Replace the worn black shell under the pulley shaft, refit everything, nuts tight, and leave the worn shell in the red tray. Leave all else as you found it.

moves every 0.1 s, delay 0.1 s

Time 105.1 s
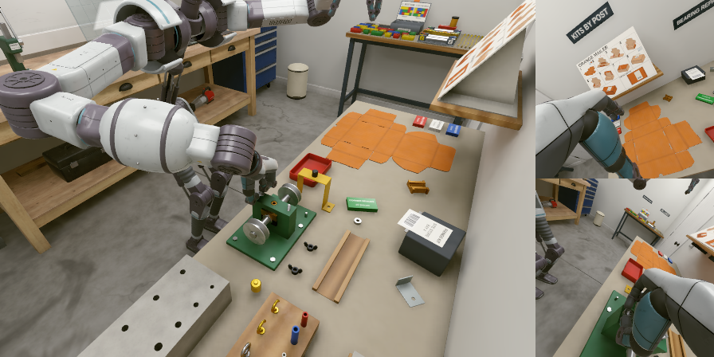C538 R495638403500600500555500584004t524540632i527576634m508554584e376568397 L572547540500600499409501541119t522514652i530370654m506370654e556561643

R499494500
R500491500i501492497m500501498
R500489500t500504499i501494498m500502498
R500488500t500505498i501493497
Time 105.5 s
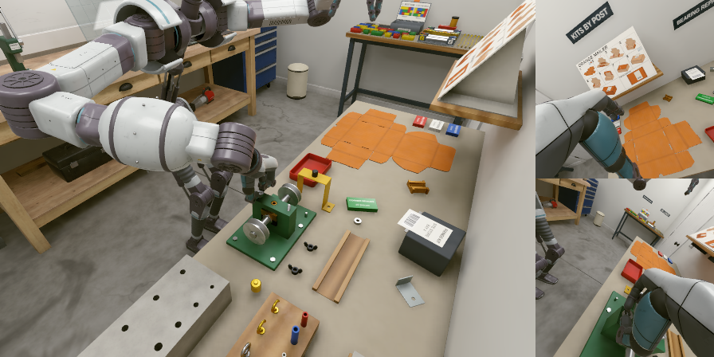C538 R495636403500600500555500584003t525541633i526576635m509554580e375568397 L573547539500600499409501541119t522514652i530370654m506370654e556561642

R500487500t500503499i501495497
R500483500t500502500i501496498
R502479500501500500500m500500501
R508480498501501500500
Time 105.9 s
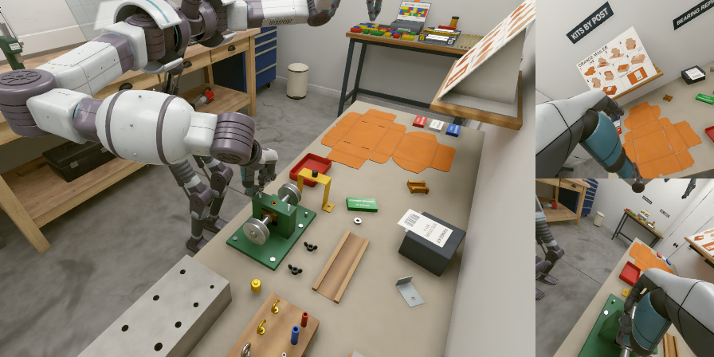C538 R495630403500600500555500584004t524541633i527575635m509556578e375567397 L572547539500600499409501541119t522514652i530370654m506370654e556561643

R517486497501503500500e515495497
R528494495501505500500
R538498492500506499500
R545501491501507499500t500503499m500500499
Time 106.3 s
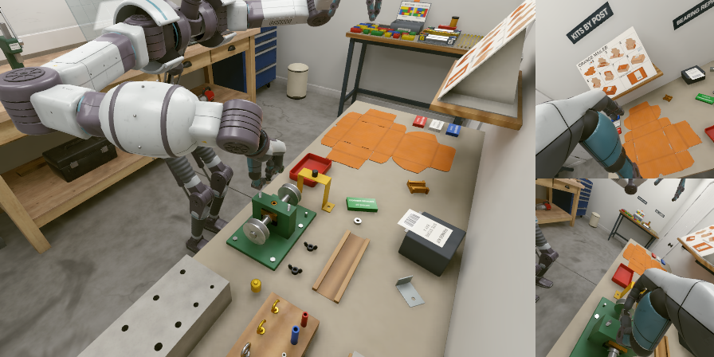C538 R502623402500600501558499581004t524540633i527575635m509556579e381565396 L572547539500600499409501541119t522514652i530370654m506370654e556561642

R547501490501508498500i501495497
R544501491500508498500t501505498i501494496
R537502493500507498500i501493496
R528506495500505498500t501506498e523501500
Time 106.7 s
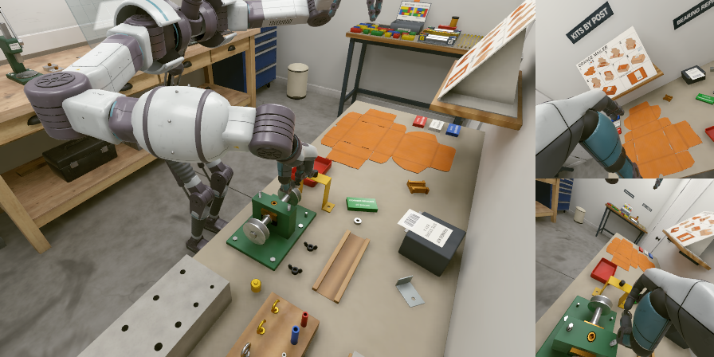C538 R521624398502600503566497575004t524540633i527575635m509556579e396567395 L573547539500600499409501541119t522514652i530370654m506370654e556561642

R521513495500504499500t501507498
R516522496499503499500i502491496
R514532497499502499500
R515541497500503499500
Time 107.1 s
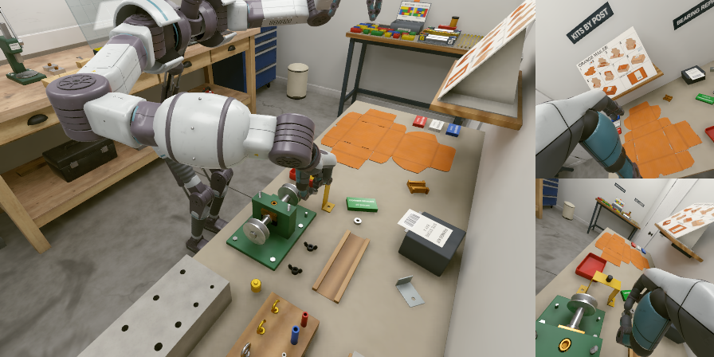C538 R530628396503600503571496571004t524541633i527575635m509556578e405569395 L572547539500600499409501541119t522514652i530370654m506370654e556561643

R516546496500503499500e515516503
R515547497500502499500e516514503
R512543497499502499500e514514503
R507537499e510514503
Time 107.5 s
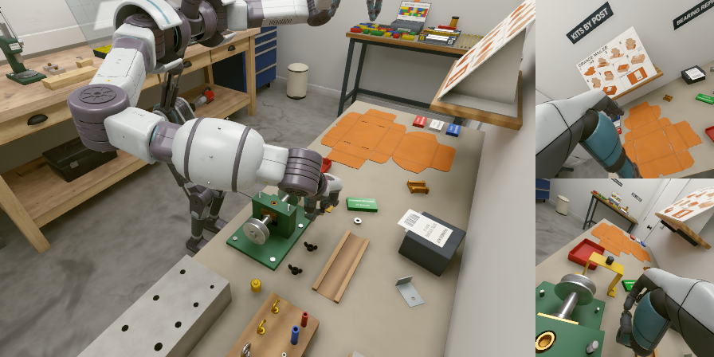C538 R537645395504600503573495568004t524541633i527575636m509556578e412575397 L572547539500600499409501541119t522514652i530370654m506370654e556561643

R503527499500501499500e506511502
R501518500
R500512500
hold
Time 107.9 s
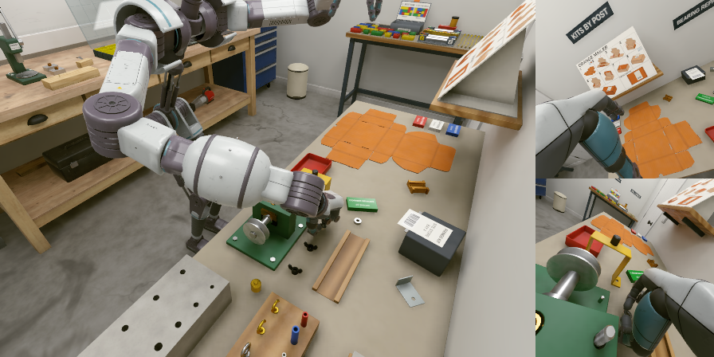C538 R539660394504600503574495567004t524541633i527575636m509556578e415580398 L573547539500600499409501541119t522514652i530370654m506370654e556561643

R500502500
hold
hold
R500501499503500499500
R500502499505500499500
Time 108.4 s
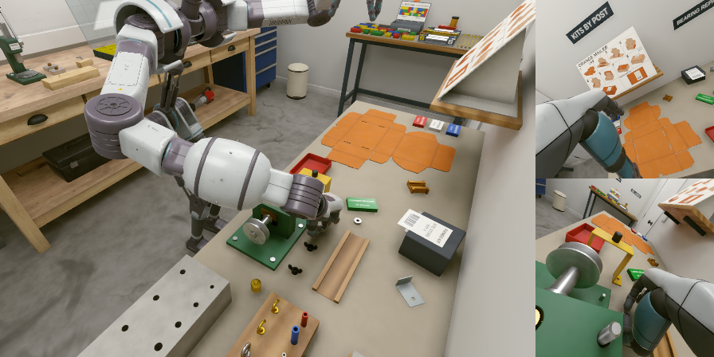C538 R540661394505600503574494567004t524541633i527575636m509556578e415581398 L572547539500600499409501541119t522514652i530370654m506370654e556561642

R500504499505500500500
R501505500503500500500t501505499i501493496
Rt500502500i500498499
Rt500499500i500501500
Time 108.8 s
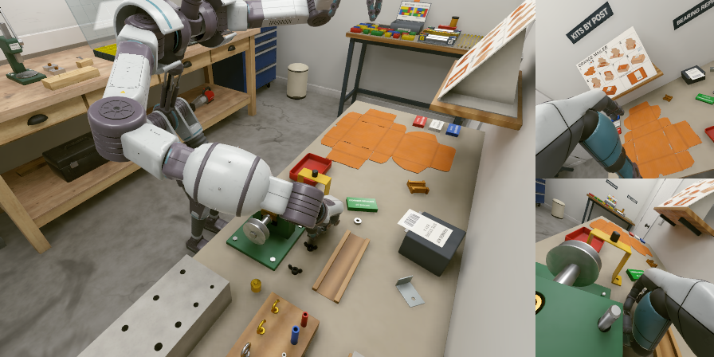C538 R540663394505599509574490566004t524541633i527575636m509556578e416583398 L572547539500600499409501541119t522514652i530370654m506370654e556561642

hold
Rt500499500i500501500
R500501500t500499500i500501500
Rt500496500i500504500
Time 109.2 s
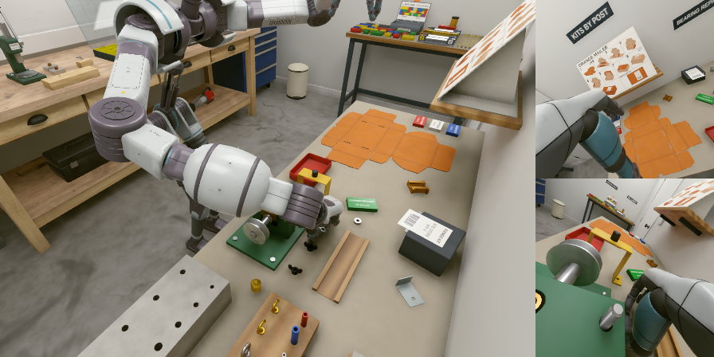C538 R540663394505599509574490566005t524540633i527576636m509556578e417584398 L572547539500600499409501541119t522514652i530370654m506370654e556561643

Rt500492501i499509500m500499504
Rt500492500m500500507
Rt500497500i499504500m500501509
Rm500500508
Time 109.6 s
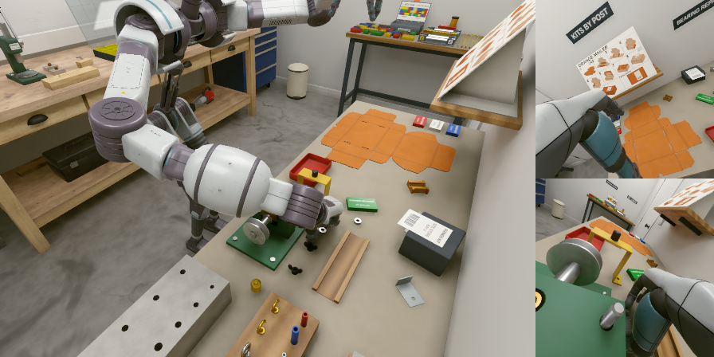C538 R540663394505599509574490566013t524535634i527582636m509555580e416584398 L572547539500600499409501541119t522514652i530370654m506370654e556561643

Rm500499506
Rm500499505
hold
hold
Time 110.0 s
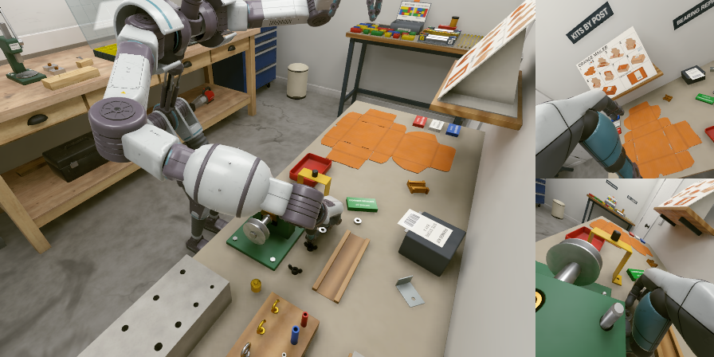C538 R540663394505599509574490566016t524533633i526584636m509555590e416584398 L572547539500600499409501541119t522514652i530370654m506370654e556561642

R500492500
R500484500
R500477500
R499475500e496488498
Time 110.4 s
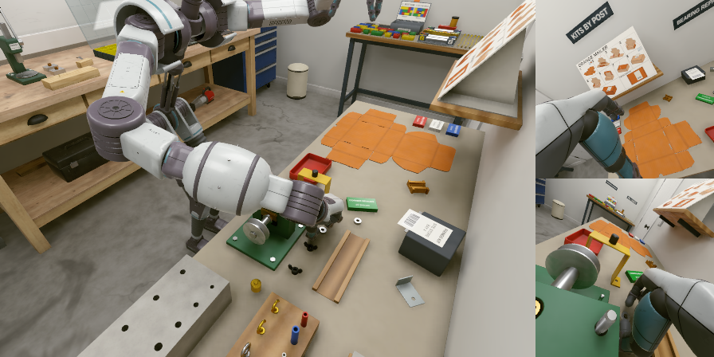C538 R540660394506599509574490566015t524533633i526584636m509555592e416582398 L573547539500600499409501541119t522514652i530370654m506370654e556561642

R500477499e497488498
R500482500
R500492501
hold
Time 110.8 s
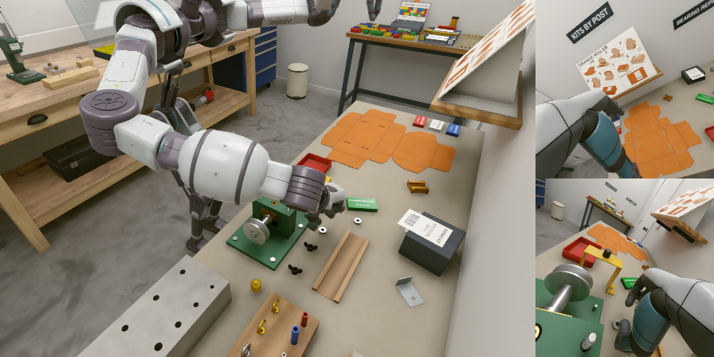C538 R540651395505599509574490566015t524533633i526584636m509555592e414578397 L572547539500600499409501541119t522514652i530370654m506370654e556561643

hold
hold
hold
Rt501497505i499505507m499500506
Rt501485515i500519516m499502525
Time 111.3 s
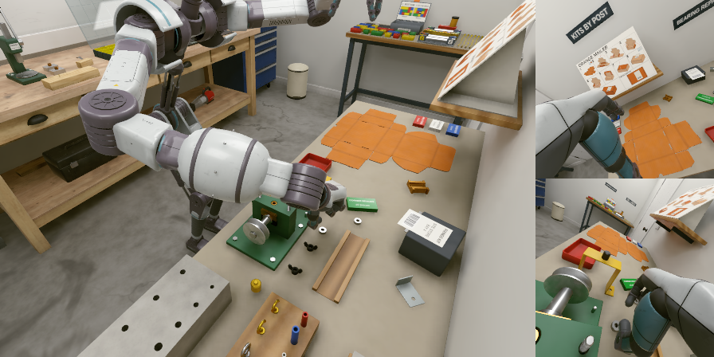C538 R540650395505599509574490566016t524533633i526584636m509555592e414578397 L572547539500600499409501541119t522514652i530370654m506370654e556561642

Rt499468519i503535518m498528550
Rt501461514i507538510m500566554
Rt499468504m501565536
Rt498482499i506511499m503550512
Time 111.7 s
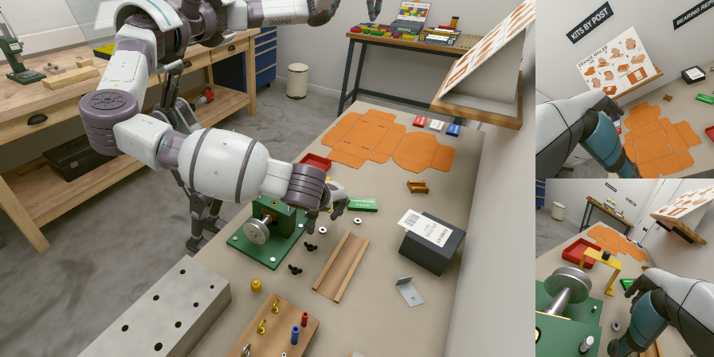C538 R540650394505599509574490566073t524504653i528618655m506579642e414578397 L572547539500600499409501541119t522514652i530370654m506370654e556561642

Ri503504499m502522500
Rm501510500
Rt499499500
Rm500501500
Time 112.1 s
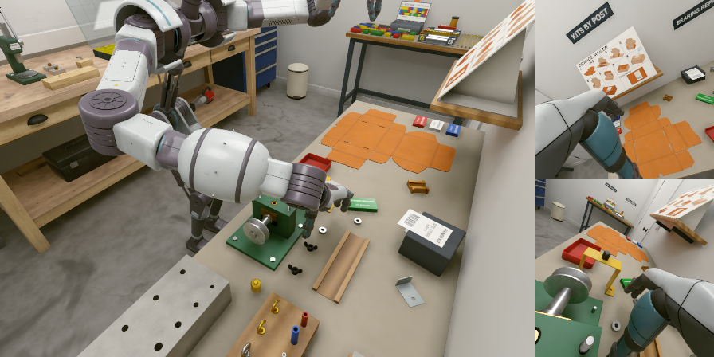C538 R540650395505599509574490566119t522486652i534630653m509630654e414578397 L572547539500600499409501541119t522514652i530370654m506370654e556561642

hold
hold
R500492500
R500482500
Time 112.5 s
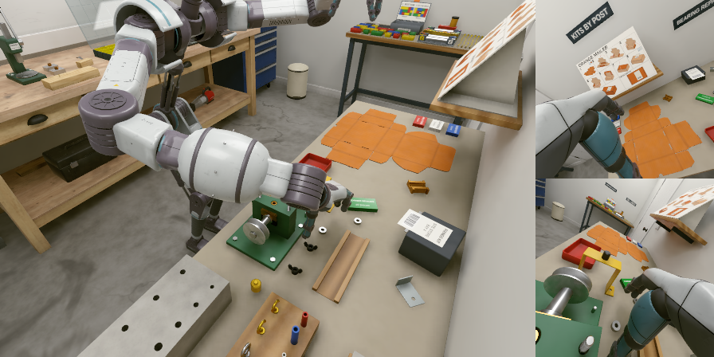C538 R540650395505599509574490566119t521486652i534630653m509630654e414578397 L572547539500600499409501541119t522514652i530370654m506370654e556561642

R500471500
R499465500t500504501i500494501m500498500
R499462500t500507501i500490501m500495500e497484498
R497464500t500510501i500488501m500491500e496484498
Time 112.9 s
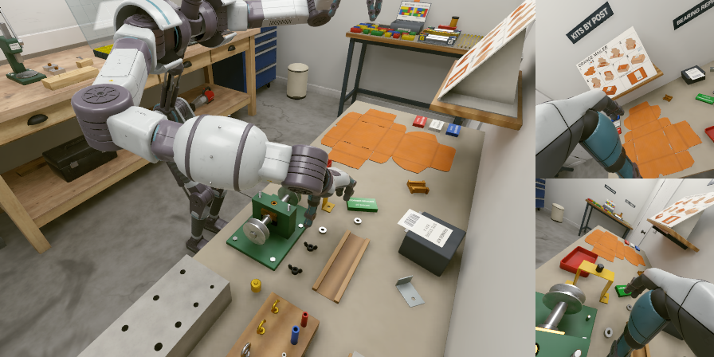C538 R540639394506599509574490566119t521486652i534629654m509630654e413575397 L572547539500600499409501541119t522514652i530370654m506370654e556561642

R493469500500499500500t500511501i500489500m500489500e493487498
R487476501499497501500t500510501i500490500m500489500
R477482502498494501500i500489500m500489500
R467489502498493502500t500503499i500489500m500489500
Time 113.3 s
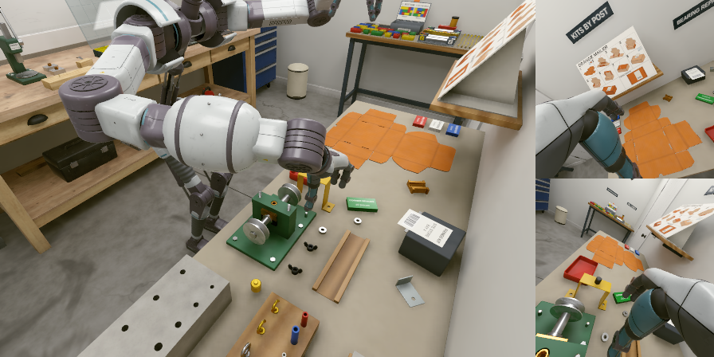C538 R536625395505600508572491569093t522501656i534612654m509616654e410569396 L573547539500600499409501541119t522514652i530370654m506370654e556561643

R458495503497491502500t500501498i500489500m500489500
R453499504496490502500t500504499i500489500m500489500
R455502504497490502500t500508499i500495500m500489500e468494500
R461503503497491502500t500510500i500495500m500495500
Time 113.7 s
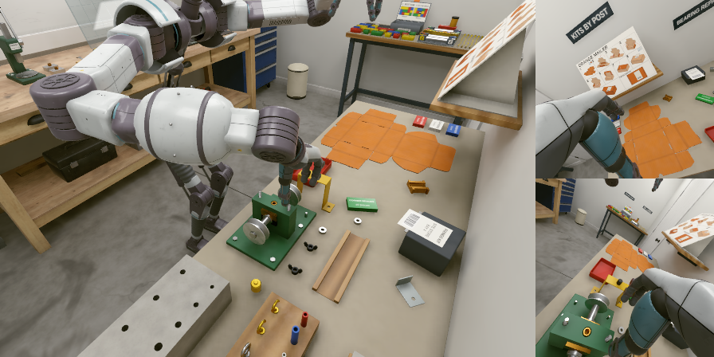C538 R520623395502600503564496577078t522503654i534600654m509605654e397568395 L572547539500600499409501541119t522514652i530370654m506370654e556561642

R469505503498493502500t500511500m500495500
R477508502499495502500t500511500m500497500
R486510501499497501500t500502500
R494508500t500499500m500499500
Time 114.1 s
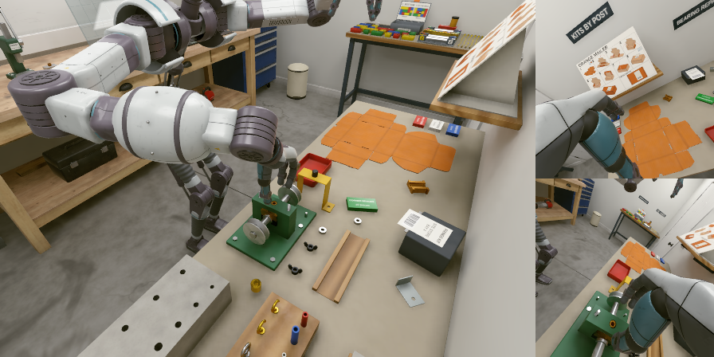C538 R506625396500600500555500583058t522517653i534595654m509596654e387566396 L572547539500600499409501541119t522514652i530370654m506370654e556561642

R498505501t500501500m500499500
Rt500502500
Rt500508500i500497500m500497500
Rt500501500i500499500m500499500
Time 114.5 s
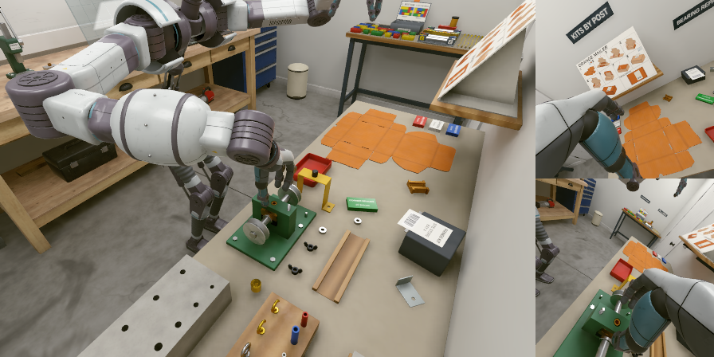C538 R505627397500600499555500584057t522518653i534595654m509595654e385567396 L572547539500600499409501541119t522514652i530370654m506370654e556561642

R500501500t500502500
R500506499501499500500i500501500m500501500
R501512499i500501500m500501500
R501516499
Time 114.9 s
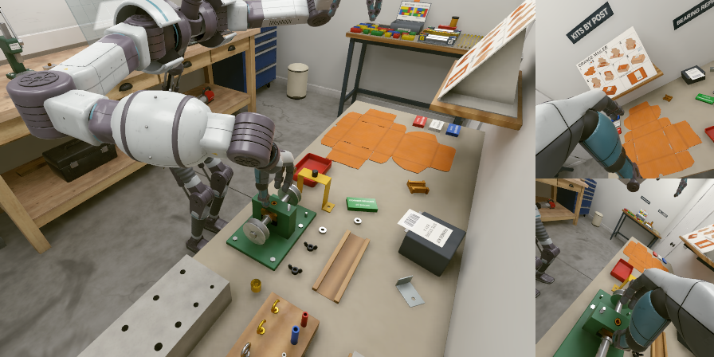C538 R504629396500600500554500584054t522520653i534594654m509594654e385567396 L572547539500600499409501541119t522514652i530370654m506370654e556561642

R500516500
R500514500
R500511500t500502500i500499500m500498500
Rt500505500i500495500m500495500
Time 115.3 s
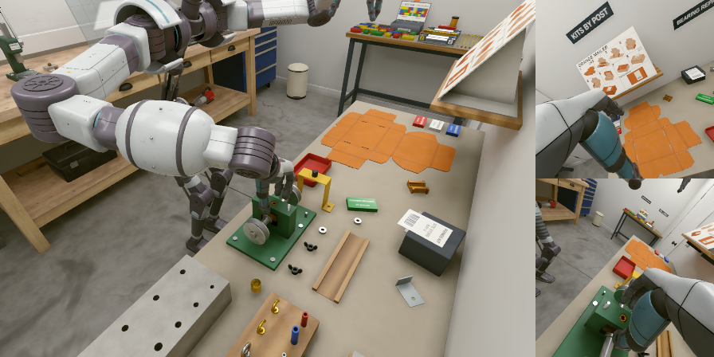C538 R505635396500600500554500584054t522520653i534595654m509595654e386569396 L572547539500600499409501541119t522514652i530370654m506370654e556561642

hold
Rt500505500i500495500m500495500
Rt500504500i500496500m500495500
Rt500504500i500496500m500495500
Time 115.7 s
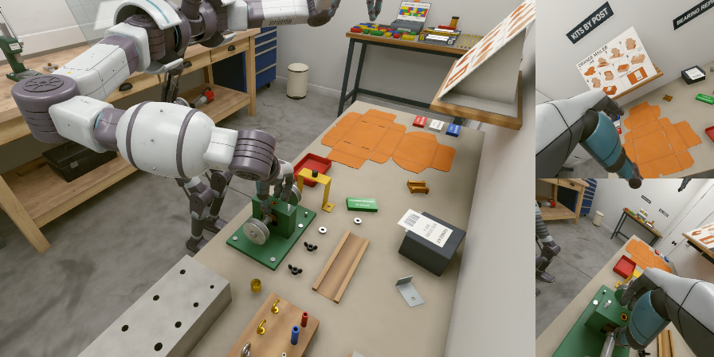C538 R505636396500600500554500584043t522525653i534589654m509589654e386569396 L572547539500600499409501541119t522514652i530370654m506370654e556561642

Rt499504500i500496500m500495500
Rt499500500i500496500m500495500
Ri500496500m500501500
Rt500506499i500498500m500498499
Rt501517497i499495499m500494498
Rt502526493i499490497m499489496
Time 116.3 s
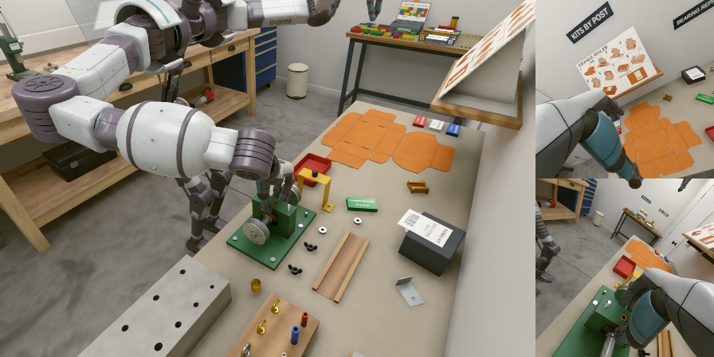C538 R505636396500600500554500584038t521526654i534585655m509585655e386569396 L572547539500600499409501541119t522514652i530370654m506370654e556561642

Rt502526493i499489497m499488496
Rt502526493i499487497m499486496
hold
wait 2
R500495500
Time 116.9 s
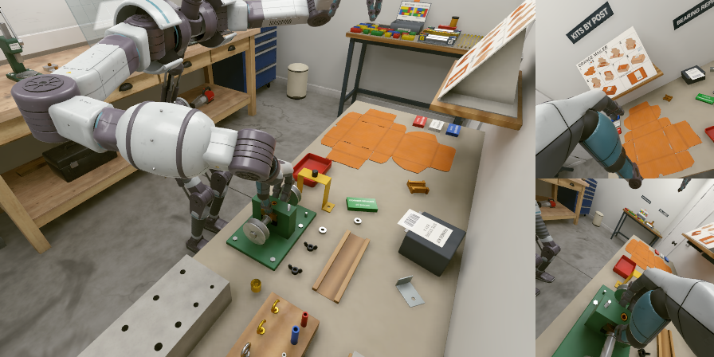C538 R505636396500600500554500584034t521530653i534584655m509584655e386569396 L572547539500600499409501541119t522514652i530370654m506370654e556561642

R500490500
R500484500
R500482500
R500480500
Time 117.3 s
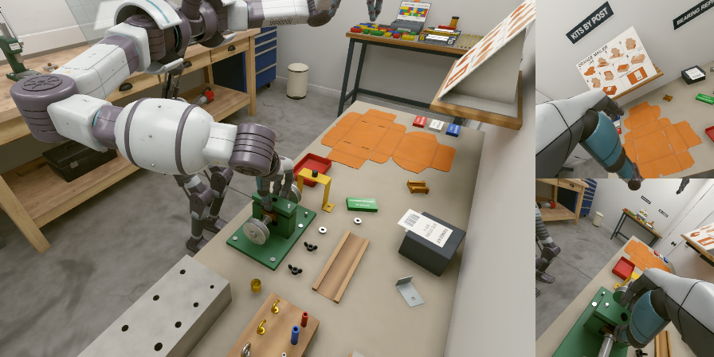C538 R505632396500600500554500584034t521530653i534584655m509584655e386569396 L573547539500600499409501541119t522514652i530370654m506370654e556561642

R500481501e500493500
R502482502e504493499
R506484504e506495499
R513491508e512499499
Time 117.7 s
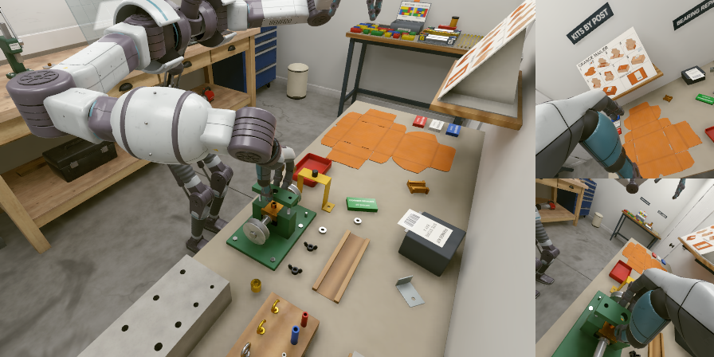C538 R505625397500600500554500584034t521530653i534584655m509584655e386566396 L572547539500600499409501541119t522514652i530370654m506370654e556561643

R523493513e521500498
R533498519e531501498
R541500523e536503499
R547497526e542501500
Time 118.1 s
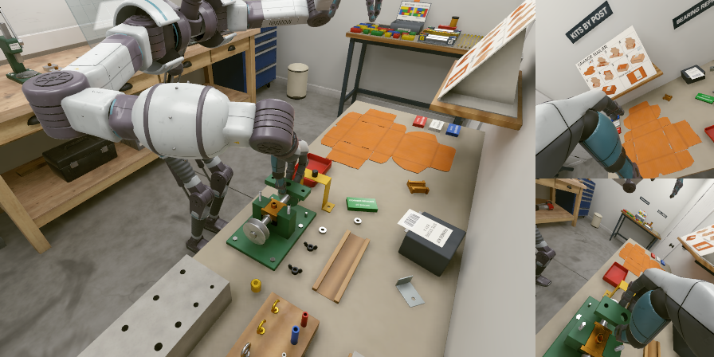C538 R516623403500600500554500584034t521530653i534584655m509584655e394567395 L572547539500600499409500541119t522514652i530370654m506370654e556562642

R547501528e544502502
R549500529e545502504
R549497528500500499500e545500506
R546500527e544501507
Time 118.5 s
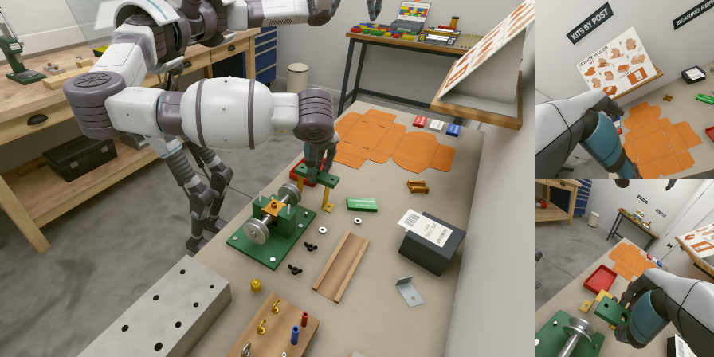C538 R537623415500600500554500584034t521530653i534584655m509584655e412567396 L573547539500600499409501541119t522514652i530370654m506370654e556561643

R544499525e541501509
R538498522e536501509
R532498518500500499500e529500509
R523501514e523501507
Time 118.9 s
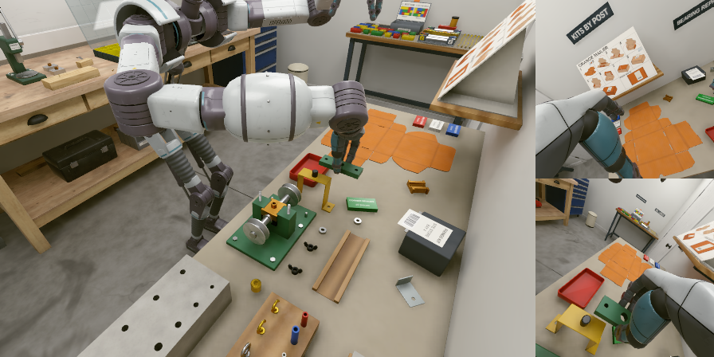C538 R554623425500600501554500584034t521530653i534584655m509584655e431567400 L573547539500600499409501541119t522514652i530370654m506370654e556561643

R519501511e517500506
R517507510e516503506
R519513511e518506507
R523522513e521510509
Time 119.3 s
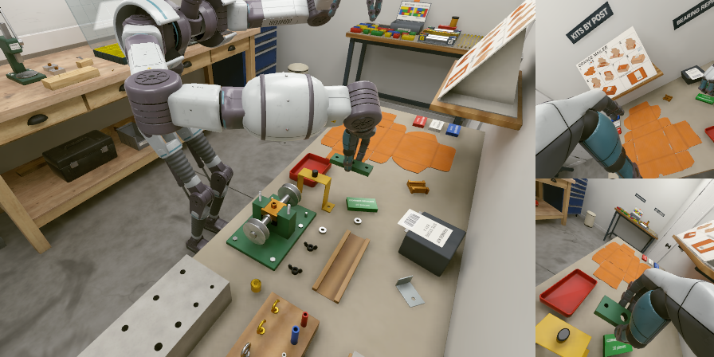C538 R562625429500600501554499584034t521530653i534584655m509584655e440568403 L572547539500600499409501541119t522514652i530370654m506370654e556561643

R528529516e527513513
R532534518e532516517
R534534519500500499500e533517519
R531534519e531517519
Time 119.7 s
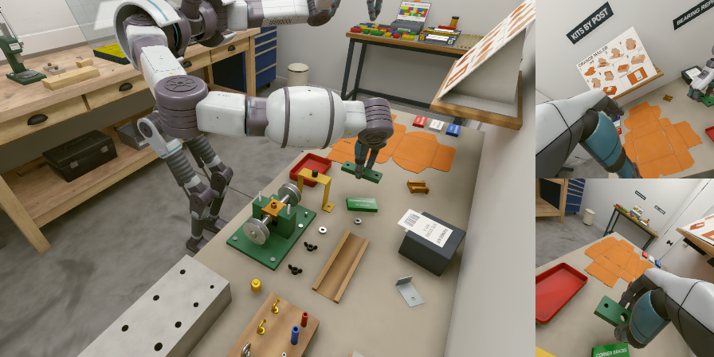C538 R573637436500600501554499584034t521530653i534584655m509584655e452574409 L573547539500600499409501541119t522514652i530370654m506370654e556561643

R527529516t503526493i498487496m500487495e527515518
R521524512e521512516
R515520509e516510513
R509515506e509508508
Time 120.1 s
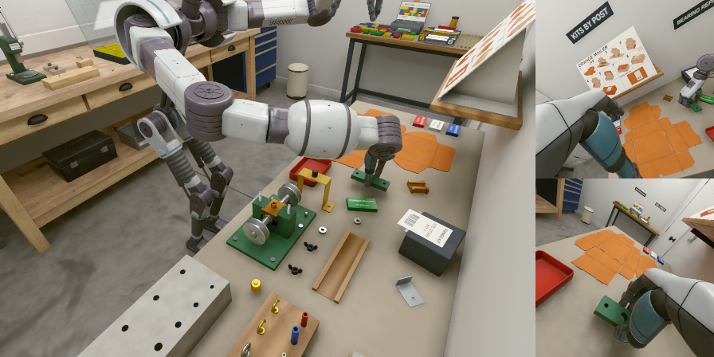C538 R585651443500600502554499584034t522530653i533584655m509584655e464581417 L573547539500600499409501541119t522514652i530370654m506370654e556561642

R504510503e504506504
R501504500e501502501
hold
hold
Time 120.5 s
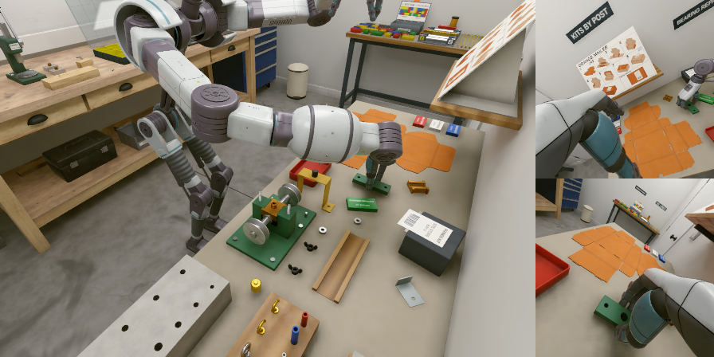C538 R588656444501600501554499584034t522530653i533584654m509584655e467583420 L573547539500600499409501541119t522514652i530370654m506370654e556561643

hold
R500502501
R500505501499500499500
R500506501
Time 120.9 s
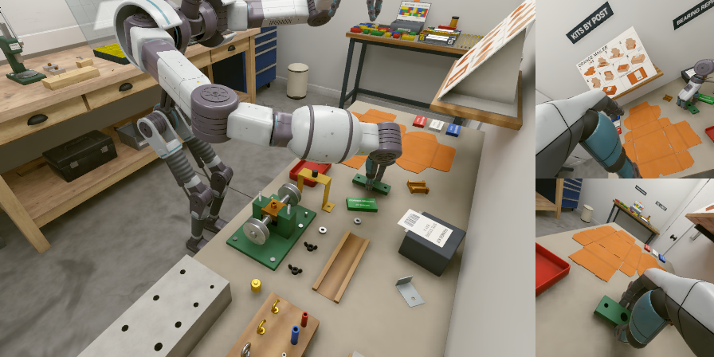C538 R588657444501600501554499584034t522530653i533584654m509584655e467584420 L573547539500600499409501541119t522514652i530370654m506370654e556561643

R500505500t502520495i499490497m499490496
R500503500t501507499i500497499m500497499
Rt500499500i500501500m500501500
hold
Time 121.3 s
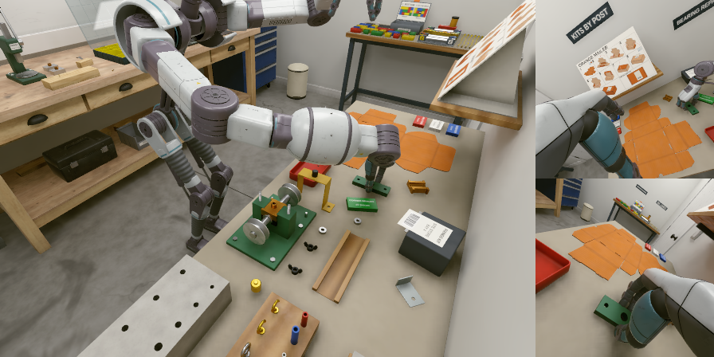C538 R588659444502600500554499584035t522529653i534585654m509585655e467585420 L572547539500600499409501541119t522514652i530370654m506370654e556561643

Rt500499500m500501500
Rt500499500i500501500
Rt500497500i500503500m500503500
R499502500t500493500i500507500m500508500
Rt499489500i500509500m500510500
Rt499489500i500506500m500507500
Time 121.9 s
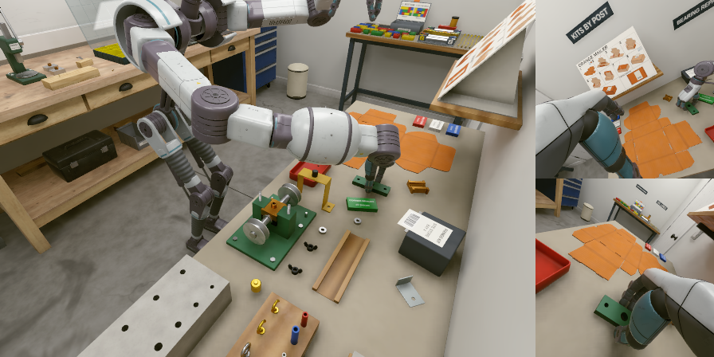C538 R588659444502600500554499584042t522527653i534589655m509589655e467585420 L572547539500600499409501541119t522514652i530370654m506370654e556561643

Rt499491500
Rt500494500
Rm500499500
Rt500498500
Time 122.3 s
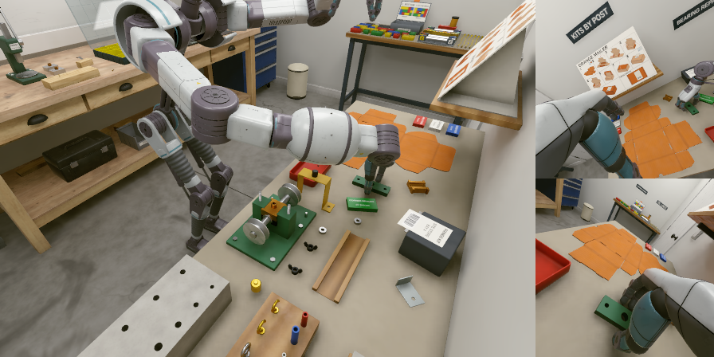C538 R588659444501600500554499584057t521518653i534595655m509596655e467585420 L572547539500600499409501541119t522514652i530370654m506370654e556561643

Rt500501500
Rt500503500i500499500m500499499
Rt501507500i500497500m500497499
R500500500t501511499i500495499m499496498
R500493500t501512499m499496499
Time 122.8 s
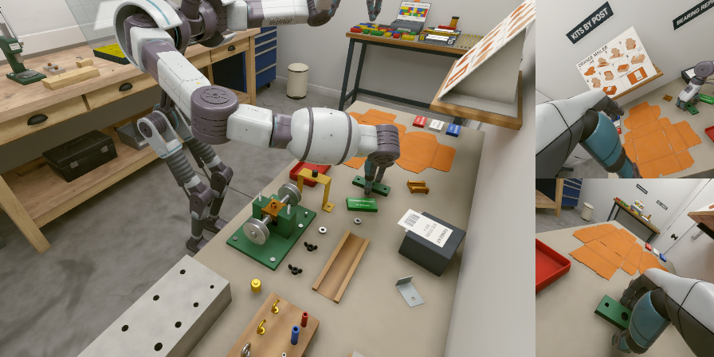C538 R588659444501600500554499584054t521519653i534593655m509594654e466585420 L572547539500600499409501541119t522514652i530370654m506370654e556561643

R500485500t500499500i500503500m500503500
R500480500m500504501
R500483500
R500491500
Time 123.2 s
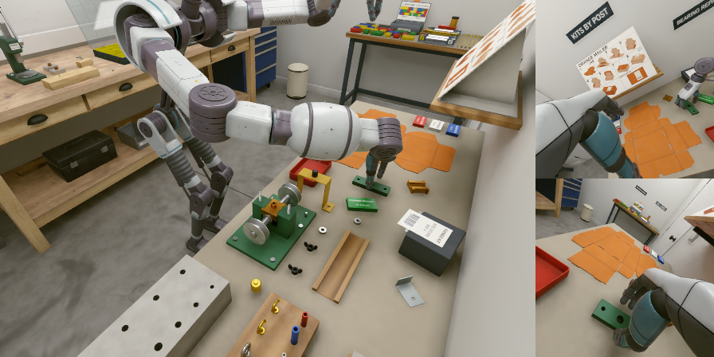C538 R588654444502600500554499584050t522523653i534594654m509594654e466583419 L573547539500600499409501541119t522514652i530370654m506370654e556561643

hold
hold
R501500499
hold
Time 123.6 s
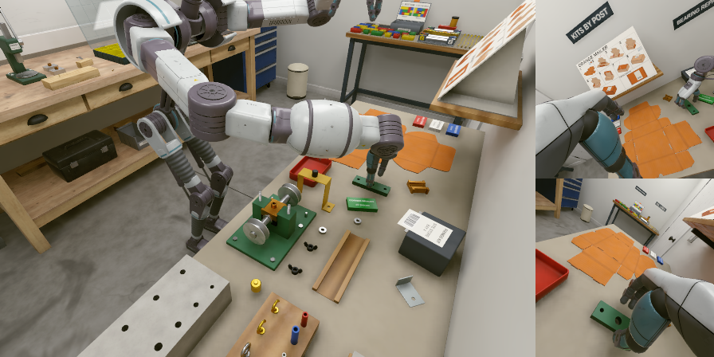C538 R588652444502600500554499584054t521521653i534595654m509595654e466582419 L573547539500600499409501541119t522514652i530370654m506370654e556561643

R501499500
hold
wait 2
Rt500499501i500502501m500499500
Rt500492502i498510502m499489496
